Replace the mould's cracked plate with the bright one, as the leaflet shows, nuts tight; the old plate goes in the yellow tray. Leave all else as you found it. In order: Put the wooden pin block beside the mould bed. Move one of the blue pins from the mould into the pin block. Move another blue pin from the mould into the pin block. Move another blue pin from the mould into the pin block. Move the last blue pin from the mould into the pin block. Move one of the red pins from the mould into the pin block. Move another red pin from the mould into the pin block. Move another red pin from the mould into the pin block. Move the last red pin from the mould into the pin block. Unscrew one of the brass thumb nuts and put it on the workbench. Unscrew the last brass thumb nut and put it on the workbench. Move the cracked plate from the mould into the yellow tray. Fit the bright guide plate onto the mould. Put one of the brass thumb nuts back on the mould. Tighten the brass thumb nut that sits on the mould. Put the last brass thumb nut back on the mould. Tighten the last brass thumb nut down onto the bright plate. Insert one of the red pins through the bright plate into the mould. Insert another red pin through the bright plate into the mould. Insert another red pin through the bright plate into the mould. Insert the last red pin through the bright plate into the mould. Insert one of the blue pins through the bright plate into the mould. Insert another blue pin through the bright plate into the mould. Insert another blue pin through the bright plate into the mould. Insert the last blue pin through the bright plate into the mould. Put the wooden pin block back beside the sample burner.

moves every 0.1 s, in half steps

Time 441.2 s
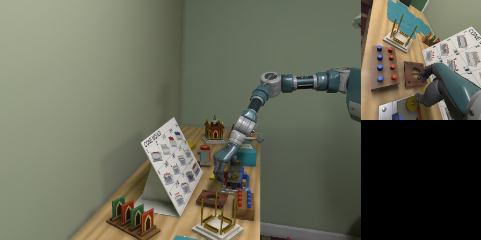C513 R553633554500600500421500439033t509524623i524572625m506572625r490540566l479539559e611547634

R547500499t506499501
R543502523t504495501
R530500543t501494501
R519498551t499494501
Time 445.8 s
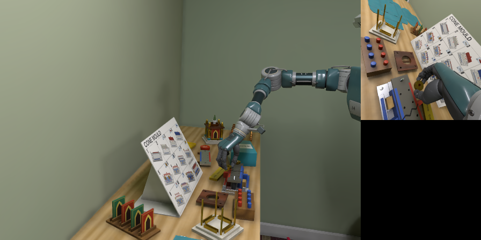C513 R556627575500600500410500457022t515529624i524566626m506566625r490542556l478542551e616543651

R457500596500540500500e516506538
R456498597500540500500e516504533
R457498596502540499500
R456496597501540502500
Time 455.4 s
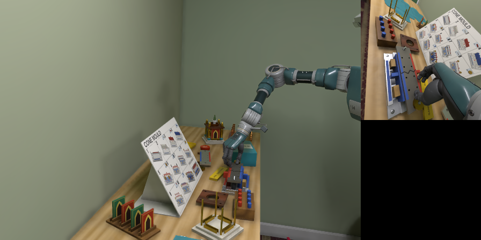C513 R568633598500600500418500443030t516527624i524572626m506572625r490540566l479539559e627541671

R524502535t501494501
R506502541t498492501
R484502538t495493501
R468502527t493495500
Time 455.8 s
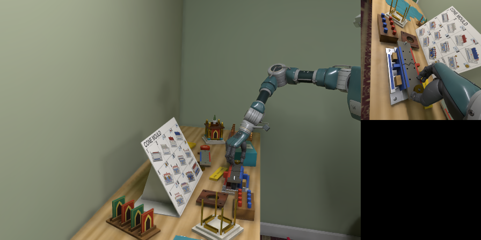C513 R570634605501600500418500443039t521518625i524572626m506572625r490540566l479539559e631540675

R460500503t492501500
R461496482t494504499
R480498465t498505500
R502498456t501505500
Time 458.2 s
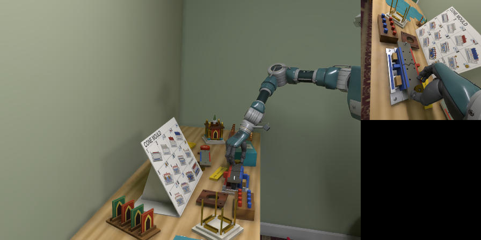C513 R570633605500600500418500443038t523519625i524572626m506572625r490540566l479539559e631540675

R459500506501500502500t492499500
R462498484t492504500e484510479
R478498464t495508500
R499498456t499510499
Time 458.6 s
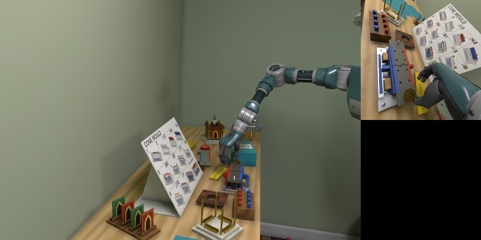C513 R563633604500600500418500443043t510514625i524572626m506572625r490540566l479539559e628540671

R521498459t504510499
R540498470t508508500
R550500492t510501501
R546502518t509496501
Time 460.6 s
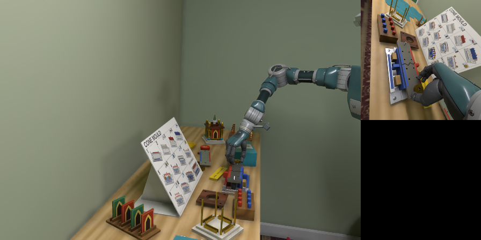C513 R570633606500600500418500443039t520518625i524572626m506572625r490540566l479539559e632541676

R460502500t494502500
R463498481t497505500
R480498465
R502498456t502505499
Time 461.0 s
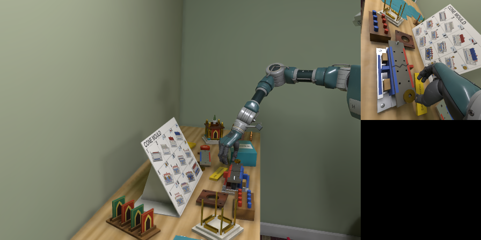C513 R562633604500600500418500443037t511520625i524572626m506572625r490540566l479539559e627539671

R525500461
R542500473t505499500
R546500498t504496501
R543502520t502494501
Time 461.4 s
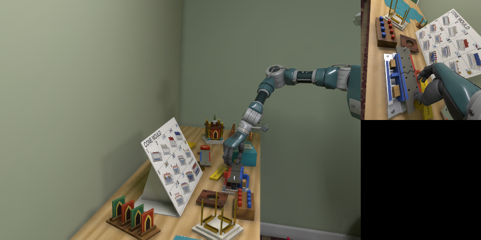C513 R568633598500600500418500443031t517526624i524572626m506572625r490540566l479539559e628542672

R532500538t500494501
R521498547t498495501
R510496533
R506498511t498500500
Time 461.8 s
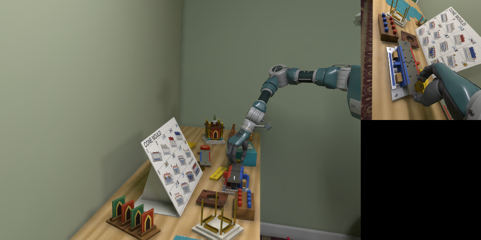C513 R573632607500600500418500443037t516520625i524572626m506572625r490540566l479539559e634541678

hold
Rt499502499
Rt500504500i500496500m500498501
R502498499500502500500t500505500i500494500m500495500
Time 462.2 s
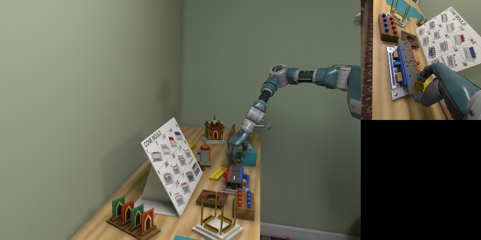C513 R573632606500600500418500443035t515522624i524571626m506572625r490540566l479539559e634541678

R502498499500506500500t500505500i500494500m500495500
Rt500505500i500494500m500494500
R502500499t500505500i500499500m500495500
Rt500504500m500500499
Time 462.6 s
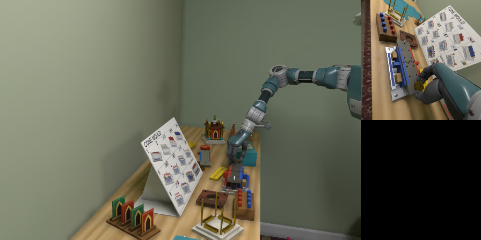C513 R572632606500600500416500445024t515527625i524567626m506566626r490540566l479539559e634542678

Rt500503499i500495499m500498499
Rt500507498i499492498m500495498r500501498l500500498
Rt500508498i499492498m500494498r500500497l501500497
Rt500509498r500500497
Ri499493498r500500497l501501497
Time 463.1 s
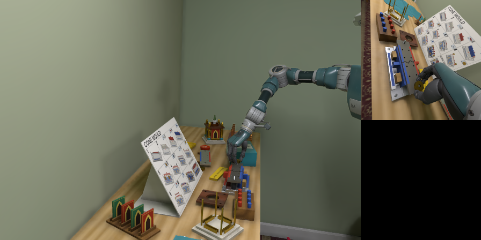C513 R572632606500600500416500445022t515528624i524565626m506566625r490540563l479539556e634542678

Rr500500497
Rt501510497m500495498r500500497l500500498
Rt501512497i498492498m500494498r500500497l500500498
Rl500500498
R503496498r500501497l500501498
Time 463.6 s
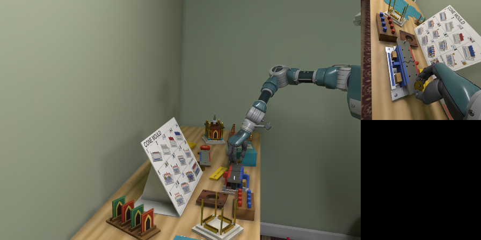C513 R572632606500600500416500445022t515528624i524565626m506566625r491540559l479540553e634542678

R503492498
R503486498
R502482499r499501499l500501499
R502478499
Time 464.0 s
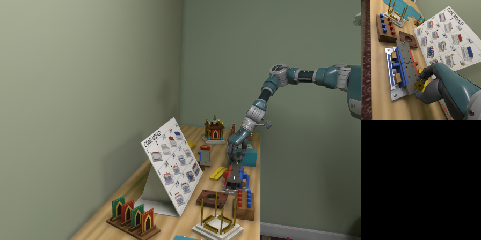C513 R572630606500600500416500445022t515528624i524565626m506566625r490541557l479541552e635541679

R503476498
R503482498r500502499e497484500
R503492498
hold
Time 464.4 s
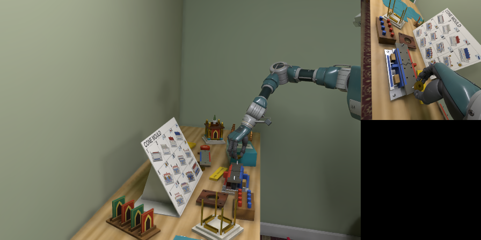C513 R572627607500600500416500445022t515528624i524565626m506565625r490543556l478541551e635538679

hold
R512498506500502500500
R525498516500504500500
R546498530500506500500
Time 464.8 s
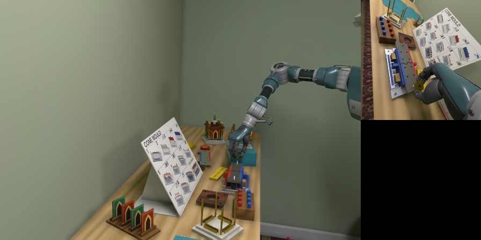C513 R574627608500600500416500446022t515528624i524565626m506565625r490543556l478541551e637538681

R560500542500508500500
R570506549500510500500
R570516549500510500500
R555544536
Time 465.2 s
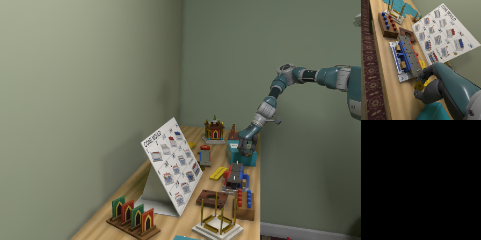C513 R587628618500600500412500452022t515528624i524565626m506565625r490543556l478541551e650541691

R533572520502504499500
R512584506e501556494
R503578500e496550491
R503558500e493532490
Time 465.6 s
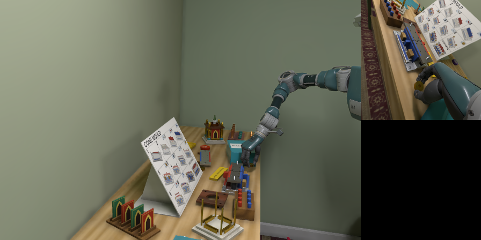C513 R591644621501600500411501454022t515528624i524565626m506565625r490543556l478541551e651551691

R503536498t501509498i499494499m500496499
R503518498t500503499i500498499m500499499
R503508498t500499500i500501500m500501500
Rt500499500m500501500
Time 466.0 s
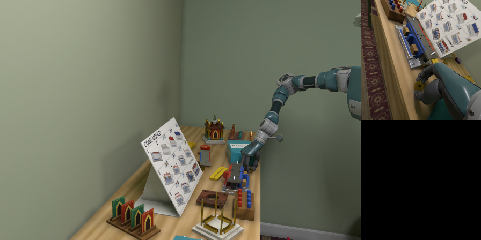C513 R592650621500600500411500454024t515527624i524566626m506566625r490543556l478541551e650554690

R502500499t500499500i500502500m500502500
Rt500498500i500503500m500503500
Rt500495500i500507500m500505500r500499501l500499501
Rt500494500m500505500r500499502l501498503
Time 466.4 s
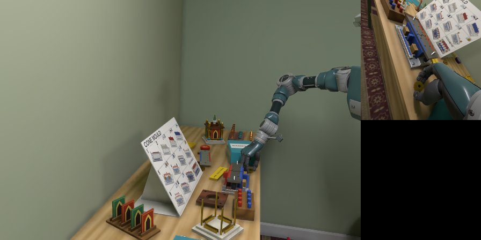C513 R591650621500600500411500454031t515524624i524570626m506570625r490543556l478541551e650554690

Rt500496500r500498506l500498505
Rr500499504
R502496499t500499500m500502500r500499506l500500502
R502482499t500493500i500506499m500507500r500499505l501500502
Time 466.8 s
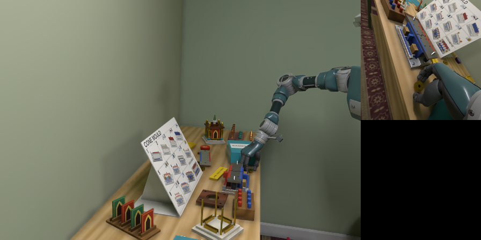C513 R591649621500600500411500454039t515520624i524574626m506574625r490541563l478539556e651553690

R500466497t500488500i500512499m500512500r500499503
R499440496500502500500t500489500i500511500m500511500r500500502l500500502
R496420491500508500500l500500502
R485416484500518500500
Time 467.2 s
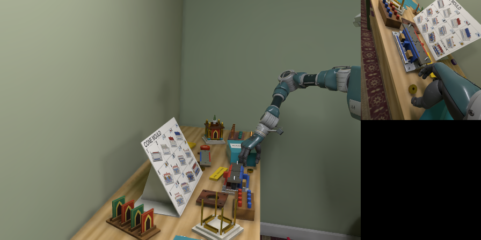C513 R591638621500600500410500456062t515508625i524585626m506586625r490540566l478539558e652548692

R476426478500528500500
R469454473500534500500
R468478472500536500500
R467494470500536500500
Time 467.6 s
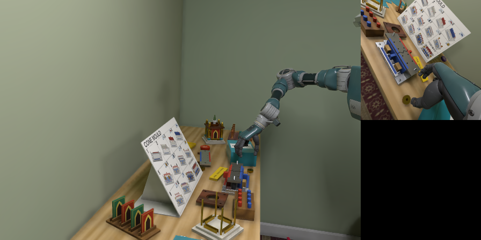C513 R585628616500600500403500477063t515508625i524586626m506586625r490540566l479539559e647547689

R468498472501536502500
R468500472501538502500e450510458
R469500473501538502500e453508458
R469498473500534500500e458510459
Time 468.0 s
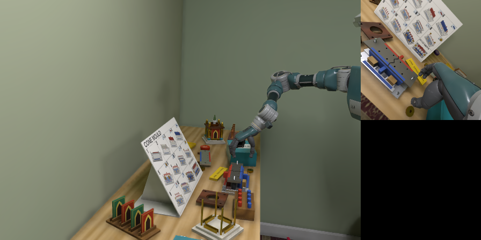C513 R578628610500600500400500504063t515508625i524586626m506586625r490540566l479539559e637549680

R475498477500530500500
R481498482501522502500
R489500489503516500500
R495498494
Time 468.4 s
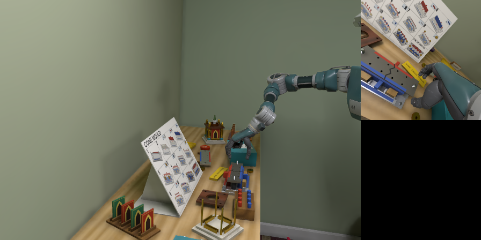C513 R573628607500600500402500521063t515508625i524586626m506586625r490540566l479539559e631552674

R499498496500502500500
hold
hold
R500520500
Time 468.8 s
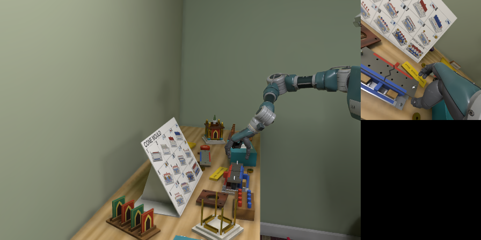C513 R573628606500600500402500522063t515508625i524586626m506586625r490540566l479539559e631552673

R498540501
R500544500
R500534500t500503500i500498500m500497500
R502522499t500506500i500496500m500495500
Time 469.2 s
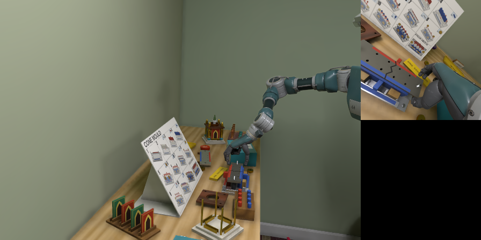C513 R572636607500600500402500522061t515509625i524585626m506585625r490540566l479539559e630556672

R503512498m500495500
Rt500504500i500496500m500495500
Rt500499500i500495500m500495500
R502500499i500495500m500501500
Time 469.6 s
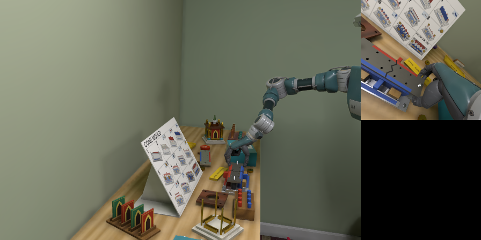C513 R572637607500600500402500522054t515511625i524580626m506580625r490540566l479539559e630556671

Rt500503500i499500500m500499500
Rt500510499i499499499m500497499r500500498l500500499
Rt501514499i499497500m500494499r500500497l501500497
Ri500495500
Rt501512499i500494500m500493499r500500497l501501497
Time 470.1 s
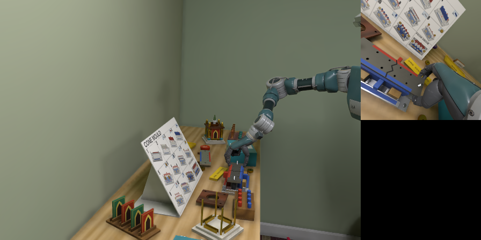C513 R572637607500600500402500522052t515514624i524580626m506580625r490540564l479539557e630557671

Rr500500497
Rr500500497l500500498
Rr500500497l500500498
hold
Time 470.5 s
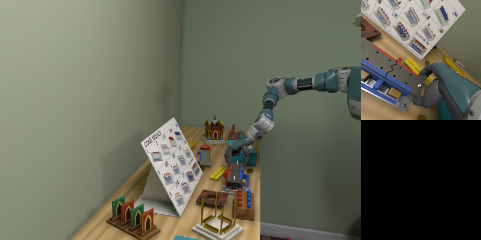C513 R572637607500600500402500522052t515513624i524580626m507580625r490540560l479540554e630557671

R502492496504500499500r500501497l500501498
R502484496509500498500
R501480494510500497500
R501480494510500497500r499501499l500501499
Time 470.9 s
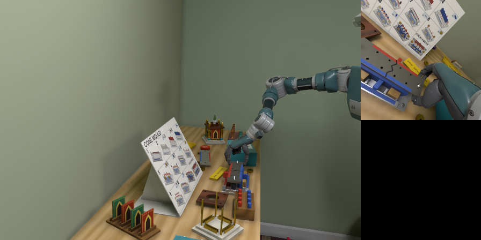C513 R572635607501600505402500522052t515513624i524580626m507580625r491541557l479541552e629555670

R501478494512500499500
R501478494512500499500
R502480493512500499500r500501499
R504482492509502498500
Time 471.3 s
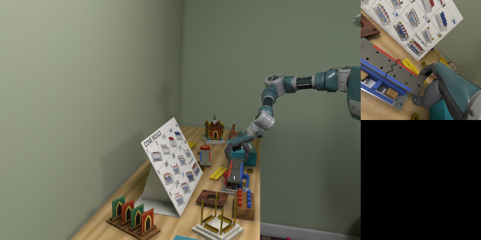C513 R572631606503599512402500522052t515513625i524580626m507580625r490542557l478542551e626553667

R508488494507504502500
R511494494504504505500
R512500496501504504500
R509500496501504504500
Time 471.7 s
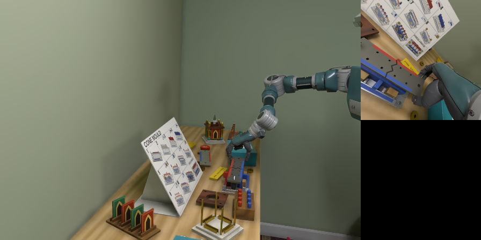C513 R574630606501599515403497525052t515513624i524580626m507580625r490542556l478542551e625553666

R506502498499502506500
R504502499
R504504499498500504500
R504504499498500504500
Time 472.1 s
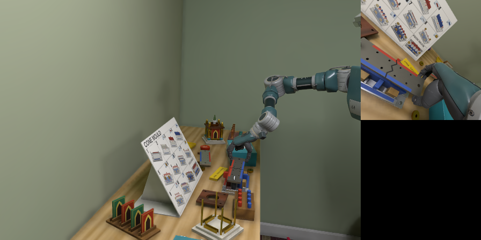C513 R574631606498599515403494526052t515513624i524580626m507580625r490542556l478542551e626554666

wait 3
Rt500506500i500497500m500497500
Rt501500500i500500501m500499500
Rt500499500i500501500m500501500
Rt500499500i500502500m500502500
Rt500498500i500502500m500502500
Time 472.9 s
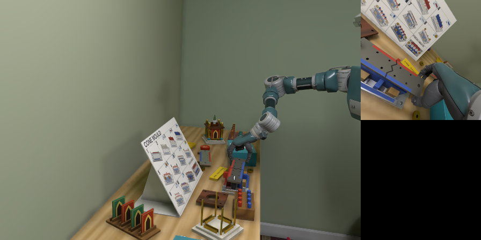C513 R574631606497599514404493525055t515511625i524582626m507581626r490542556l478542551e626554666

Rt500497500i500503500m500503500
Rt500496500i500504500m500504500r500500503l500499501
Rr500499504l500498505
Rt500499500r500497504l500499504
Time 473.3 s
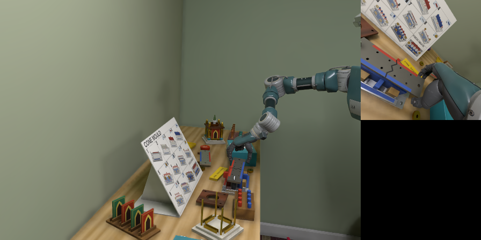C513 R574631606497599514404494525063t515508625i524586626m507586626r490542560l478540554e626554666

Ri500500499r500499505l500499502
Rr500499505l500500502
hold
Rr500500502l501500502
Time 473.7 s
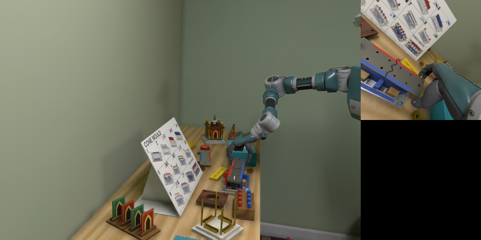C513 R574631606497599514404494525063t515508625i524586625m507586626r490540565l478540557e626554666

Rr500500501l501500502
Rr500500501
R500500490l500500502
R496502478
R490504457
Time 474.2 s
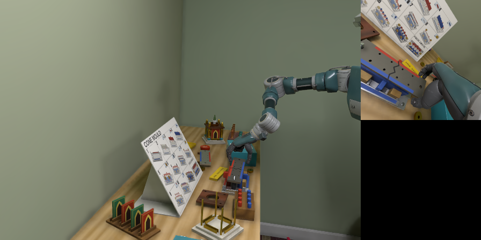C513 R574632603497599514404494526063t515508625i524586625m507586626r490540566l478540559e625555665

R485506438500500503500
R481508426
R482508423
R485508434
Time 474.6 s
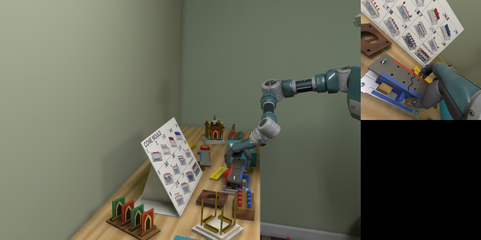C513 R569633588496599514404493526063t515508625i524586625m507586626r490540566l478540559e619558653

R489506453
R494502472t500504500i500494500m500495500
R499500488
R502500496t500504500i500495500m500495500
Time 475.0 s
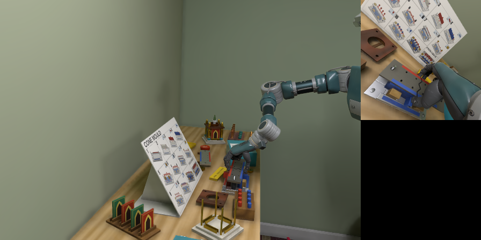C513 R568634584496599514404493526055t515511625i524581625m507582626r490540566l478540559e617559646

Rt500504500i500495500m500494500
Rt500499500i499500500m500494500
Rt500502500i499499500m500499499
Rt500509499i499497500m500497499r500500499l501500499
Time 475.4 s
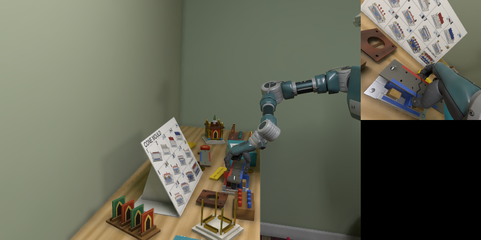C513 R568634584496599514404493526054t515510625i523580625m507579625r490540566l478540559e617559646

Rt501516498i500493499m500495498r500500497l501500497
Rt501517498i500492499m499493498
Rt501517498i500491499m499491498r500500497l500500497
Ri499491499r500500497
Rr500500497l500500498
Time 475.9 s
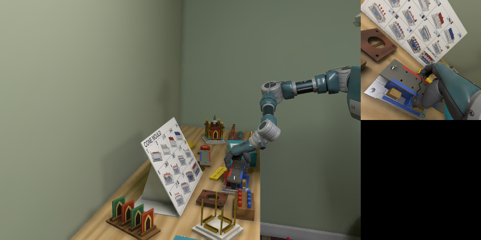C513 R568634584496599514404493526051t515513624i524579625m506579625r490540562l479540556e617560646

Rr500500497l501501498
hold
Rr500501497l500501498
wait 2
R502498499t500517498r500501499l500501498
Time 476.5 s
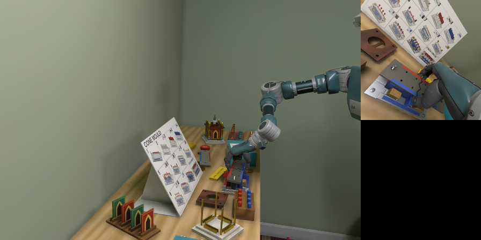C513 R568634583496599514404493526051t515512624i523579625m506578625r490541557l478542551e617560646

hold
hold
R502496499497500500500r499501499
R500494500494500499500
R501494502492500499500
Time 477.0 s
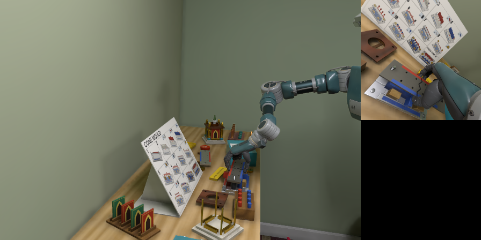C513 R568634584497599511404494526051t515512624i523579625m506578625r490542556l478542551e618559647

R503494500490500497500
R503494500492500496500
R502492499493502498500
R500492500492502499500
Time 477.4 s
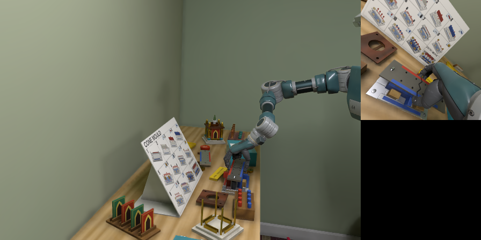C513 R568633584499600505404497527051t515512624i523579625m506578625r490542556l478542551e618559650

R502492499492500499500
R503490500493500498500
R502484499496500498500
R502478499497500500500
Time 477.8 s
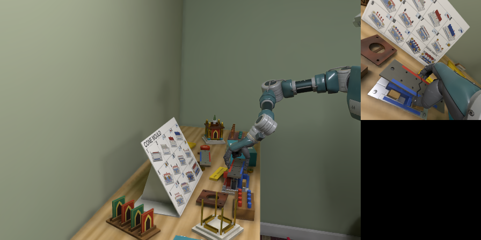C513 R568631584500600501404500527051t515512624i523579625m506578625r490542556l478542551e619558653

R503472498
R503468498
R502468499
R502478499
